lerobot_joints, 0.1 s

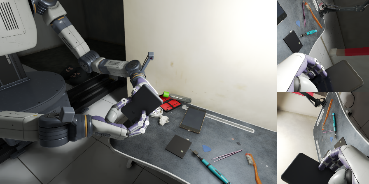R joints 39 4 -30 60 -94 33 -124, 709 74 395, 9 98 18, 84 2 -54, 49, tips 16 14 125, 21 69 124, 4 87 126, -13 85 122, -27 78 109. L joints 27 13 -9 74 81 -44 58, 704 112 396, 26 -95 18, -84 -12 53, 48, tips 17 -17 124, 21 -71 124, 3 -89 126, -13 -87 122, -27 -78 109. Torso joints 154. Camera 931 -235 692, -48 70 -53, 82 57 0
{"right_j1.pos": 39.3, "right_j2.pos": 3.8, "right_j3.pos": -30.2, "right_j4.pos": 59.8, "right_j5.pos": -93.5, "right_j6.pos": 33.0, "right_j7.pos": -123.7, "right_grip.pos": 51, "right_thumb_x.pos": 16.1, "right_thumb_y.pos": 13.7, "right_thumb_z.pos": 124.6, "right_index_x.pos": 20.9, "right_index_y.pos": 68.7, "right_index_z.pos": 123.6, "right_middle_x.pos": 3.7, "right_middle_y.pos": 87.1, "right_middle_z.pos": 126.1, "right_ring_x.pos": -12.8, "right_ring_y.pos": 85.3, "right_ring_z.pos": 121.9, "right_little_x.pos": -27.5, "right_little_y.pos": 78.1, "right_little_z.pos": 109.0, "left_j1.pos": 27.5, "left_j2.pos": 13.0, "left_j3.pos": -8.7, "left_j4.pos": 73.8, "left_j5.pos": 80.6, "left_j6.pos": -43.6, "left_j7.pos": 57.7, "left_grip.pos": 50, "left_thumb_x.pos": 17.2, "left_thumb_y.pos": -16.8, "left_thumb_z.pos": 124.5, "left_index_x.pos": 20.9, "left_index_y.pos": -71.1, "left_index_z.pos": 124.4, "left_middle_x.pos": 3.1, "left_middle_y.pos": -89.2, "left_middle_z.pos": 125.8, "left_ring_x.pos": -12.7, "left_ring_y.pos": -87.1, "left_ring_z.pos": 122.0, "left_little_x.pos": -27.2, "left_little_y.pos": -77.9, "left_little_z.pos": 109.1, "t1.pos": 154.2}

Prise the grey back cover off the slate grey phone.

{"right_j1.pos": 39.2, "right_j2.pos": 4.2, "right_j3.pos": -30.0, "right_j4.pos": 59.9, "right_j5.pos": -93.2, "right_j6.pos": 33.4, "right_j7.pos": -123.8, "right_grip.pos": 36, "right_thumb_x.pos": 16.9, "right_thumb_y.pos": 33.8, "right_thumb_z.pos": 121.5, "right_index_x.pos": 21.0, "right_index_y.pos": 68.6, "right_index_z.pos": 123.5, "right_middle_x.pos": 4.0, "right_middle_y.pos": 75.9, "right_middle_z.pos": 124.6, "right_ring_x.pos": -12.8, "right_ring_y.pos": 81.8, "right_ring_z.pos": 121.7, "right_little_x.pos": -27.6, "right_little_y.pos": 77.7, "right_little_z.pos": 109.2, "left_j1.pos": 27.4, "left_j2.pos": 13.3, "left_j3.pos": -8.3, "left_j4.pos": 73.7, "left_j5.pos": 81.3, "left_j6.pos": -44.0, "left_j7.pos": 57.1, "left_grip.pos": 35, "left_thumb_x.pos": 16.3, "left_thumb_y.pos": -29.0, "left_thumb_z.pos": 122.5, "left_index_x.pos": 21.0, "left_index_y.pos": -71.0, "left_index_z.pos": 124.4, "left_middle_x.pos": 3.9, "left_middle_y.pos": -77.7, "left_middle_z.pos": 124.6, "left_ring_x.pos": -12.2, "left_ring_y.pos": -84.2, "left_ring_z.pos": 122.0, "left_little_x.pos": -27.2, "left_little_y.pos": -77.9, "left_little_z.pos": 109.1, "t1.pos": 154.2}
